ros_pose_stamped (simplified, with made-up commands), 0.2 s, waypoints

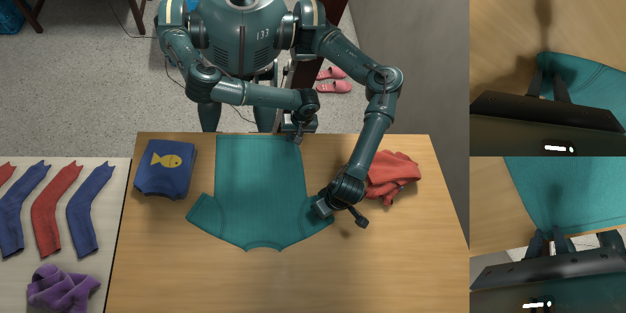R 324 186 14, 0 0 -100, -1 -100 0, 22. L 587 254 14, 0 0 -100, 47 -88 0, 22. Base. Camera 804 -35 859, -43 2 -90, 1 100 2
right_pose: {position: {x: 0.3244, y: 0.1861, z: 0.0144}, orientation: {x: -1.000, y: 0.007, z: 0.002, w: 0.001}}
right_gripper: {position: 0.0219}
left_pose: {position: {x: 0.5872, y: 0.2541, z: 0.0144}, orientation: {x: -0.971, y: -0.240, z: -0.001, w: 0.001}}
left_gripper: {position: 0.0221}
base: {forward: 0.0000, left: 0.0000, turn_left: 0.000}

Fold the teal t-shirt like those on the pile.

right_pose: {position: {x: 0.3247, y: 0.1823, z: 0.0114}, orientation: {x: -1.000, y: 0.007, z: 0.004, w: 0.004}}
right_gripper: {position: 0.0121}
left_pose: {position: {x: 0.5891, y: 0.2497, z: 0.0105}, orientation: {x: -0.971, y: -0.237, z: -0.001, w: 0.000}}
left_gripper: {position: 0.0125}
base: {forward: -0.0003, left: -0.0003, turn_left: 0.000}
